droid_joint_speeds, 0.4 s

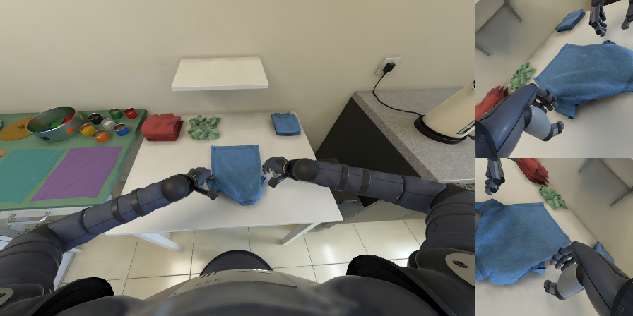R joints 47 57 -79 120 26 -52 54, 462 -169 59, 3 2 -100, 92 40 4, 33, tips 15 23 124, 21 71 126, 4 71 125, -12 71 122, -28 73 109. L joints 33 44 -67 123 16 -69 55, 434 102 56, 3 -2 -100, -94 33 -4, 30, tips 15 -24 124, 21 -69 125, 4 -70 125, -13 -70 122, -28 -72 109. Torso joints 729. Base. Camera 124 -5 652, 60 -4 -80, -7 -100 0

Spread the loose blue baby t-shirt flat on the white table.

[-0.19, -0.24, 0.05, -0.11, -0.32, -0.36, 0.46, 0.65, 0.000, 0.000, 0.000, 0.000, 0.000, 0.000, 0.000, 0.000, 0.000, 0.000, 0.000, 0.000, 0.000, 0.000, 0.000, -0.12, -0.23, -0.03, -0.16, -0.29, -0.27, 0.37, 0.68, 0.000, 0.000, 0.000, 0.000, 0.000, 0.000, 0.000, 0.000, 0.000, 0.000, 0.000, 0.000, 0.000, 0.000, 0.000, -0.001, 0.000, 0.000, 0.000]
